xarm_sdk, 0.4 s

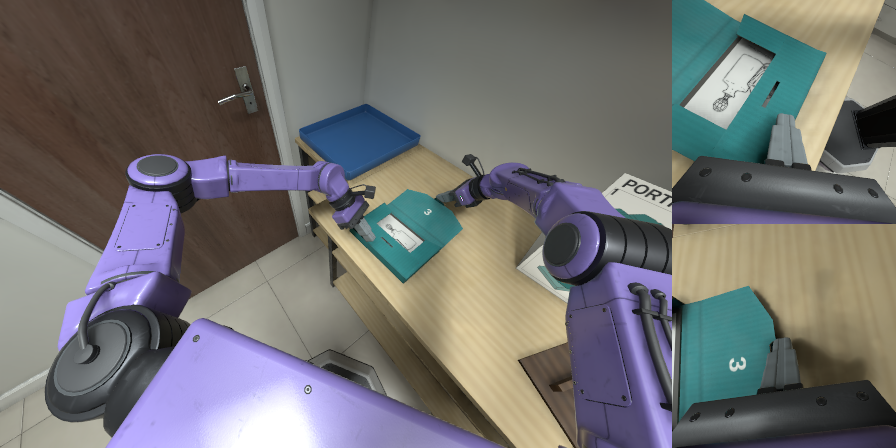R 726 -135 33, 32 51 -80, 85 -52 1, 0. L 486 54 44, -15 -66 -74, -97 23 0, 0. Base. Camera 117 24 587, 56 20 -80, 34 -94 0
right.set_servo_cartesian([725.8, -135.5, 33.1, 179.3, -37.0, 58.8])
right.set_gripper_position(0)
left.set_servo_cartesian([486.0, 54.4, 43.9, -179.9, -42.5, -103.1])
left.set_gripper_position(0)
base.move(0.0, 0.0, 0.0)

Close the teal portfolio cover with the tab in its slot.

right.set_servo_cartesian([714.7, -126.9, 73.5, 179.9, -36.9, 58.7])
left.set_servo_cartesian([486.6, 54.2, 35.9, -180.0, -42.1, -103.1])
left.set_gripper_position(2)
